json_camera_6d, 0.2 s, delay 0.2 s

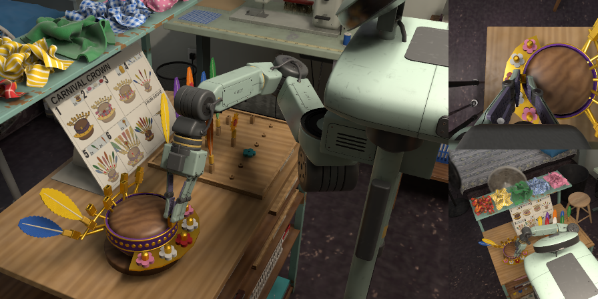R -112 138 1131, -20 97 13, -91 -24 35, 11. Base. Camera 874, 1 -83 -56
{"arm": {"position": [-0.112, 0.138, 1.131], "rotation": [-0.371, 0.050, -0.927, -0.906, -0.237, 0.350], "gripper": 0.011}, "base": [0.000, 0.000, 0.000]}

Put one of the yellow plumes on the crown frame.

{"arm": {"position": [-0.114, 0.140, 1.130], "rotation": [-0.371, 0.049, -0.927, -0.907, -0.233, 0.350], "gripper": 0.030}, "base": [0.000, 0.000, 0.000]}
